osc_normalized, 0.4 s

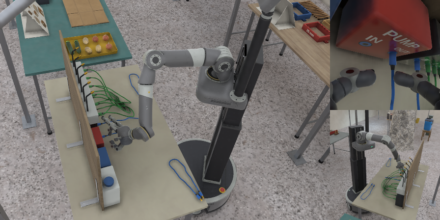R 615 339 878, 78 -15 -61, 39 -65 65, 26, tips 0 -26 158, 30 126 156, 0 23 160, -30 122 159. Base. Camera 231 1498 2454, 5 -68 -73, -98 -17 9

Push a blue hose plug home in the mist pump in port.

[-0.301, 0.316, 0.030, 0.308, 0.258, -0.004, 0.64, 0.000, -0.008, -0.002, 0.000, 0.000, 0.000, 0.000, 0.016, 0.000, 0.000, 0.000, 0.000, 0.000, 0.000, 0.000]
